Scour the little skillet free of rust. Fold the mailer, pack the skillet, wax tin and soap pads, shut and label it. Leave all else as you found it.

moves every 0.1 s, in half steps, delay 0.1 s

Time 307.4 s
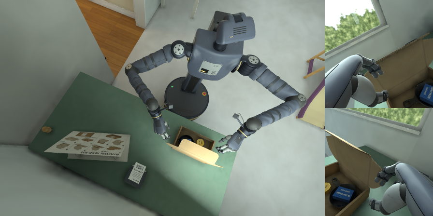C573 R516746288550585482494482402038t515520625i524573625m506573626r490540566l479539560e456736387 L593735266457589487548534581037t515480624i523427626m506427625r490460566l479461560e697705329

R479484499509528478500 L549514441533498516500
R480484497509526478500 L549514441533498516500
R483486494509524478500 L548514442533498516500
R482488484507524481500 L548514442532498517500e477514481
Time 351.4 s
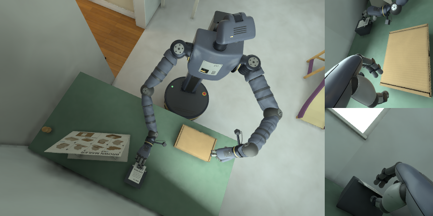C573 R474779236464547419481412457026t515526624i523567626m506568625r490540566l479539559e482749358 L595752258508600502597492524040t515481624i524425625m506426625r490460566l479461559e672721312

hold
Rt500505500i500494500m500495500
hold
Rt500505500i500494500m500494500
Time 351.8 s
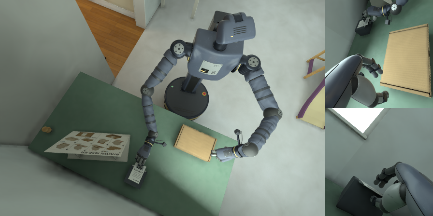C573 R474779236464547419481412457024t515527624i523566626m506567626r490540566l479539559e482749358 L595752258508600502597492524040t515481624i524425625m506426625r490460566l479461559e672721312

Rt500504500i500493500m500494500
Rt500504500i500494500m500494500
Rt500504500i500493499m500494499
Rt500504500i500493499m500494499
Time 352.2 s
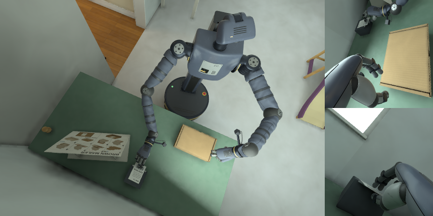C573 R474779236464547419481412457010t515533624i523557626m506559626r490540566l479539559e482749358 L595752258508600502597492524040t515481624i524425625m506426625r490460566l479461559e672721312

Rt500504500m500495500
Rt500504500m500496500
Rt500505500i500500499m500497500
Rt500503500i500499500m500499500
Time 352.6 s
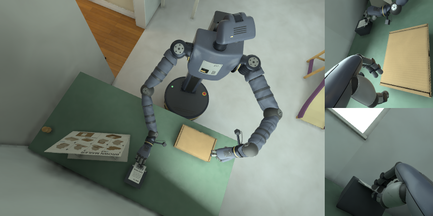C573 R474779236464547419481412457001t515536625i524552626m506553625r490540566l479539559e482749358 L595752258508600502597492524040t515481624i524425625m506426625r490460566l479461559e672721312

Rt501507497i499496498m500497498r500500499
Rt501513495i498492497m499493496r500500497l500500497
Rt502517493i497490496m499491495l501500497
Rr500500497
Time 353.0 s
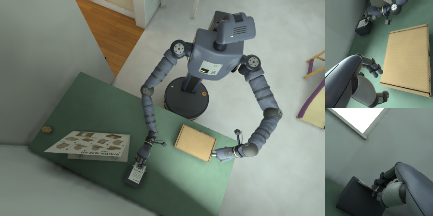C573 R474779236464546419481411458000t515538624i524552625m506552625r490540565l479539559e482749358 L595752258508600502597492524040t515481624i524425625m506426625r490460566l479461559e672721312

Rr500500497l501501498
R501504503l500500498
R504502509r500500497l500500498
R508498517t502514495r500500497l500500498
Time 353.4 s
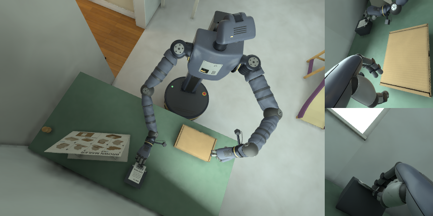C573 R474778236464546419481411458000t515540624i523551625m506552625r490540561l479540555e482749358 L595752258508600502597492524040t515481624i524425625m506426625r490460566l479461559e672721312

R514492527l500501498e471490520
R519486538
R516482538t501513495r500501498l500501498
R516480538
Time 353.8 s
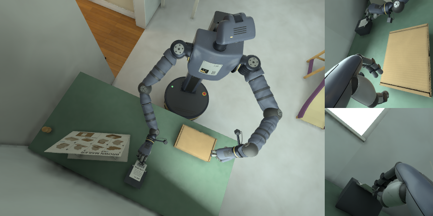C573 R476776241464546419481411458000t515540624i523551625m506551624r490540558l479540553e477748362 L595752259508600502597492524040t515481624i524425625m506426625r490460566l479461559e672721312

R518476542
R521468546m500494497r499501499l500501499
R523456550
R523448547e468472529
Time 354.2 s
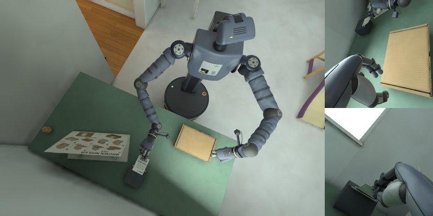C573 R480771250464547419481412457000t515540624i523551625m506551624r490541557l478541551e470746369 L595752258508600502597492524040t515481624i524425625m506426625r490460566l479461559e672721312

R521448546t500514495r500502499e469468528
R515458533
R507482516
hold
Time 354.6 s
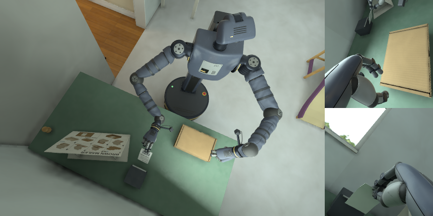C573 R484760260464547419481412457000t515540624i523551625m507551624r490543556l478542551e463741375 L595752258508600502597492524040t515481624i524425625m506426625r490460566l479461559e672721312

hold
hold
hold
R543496510
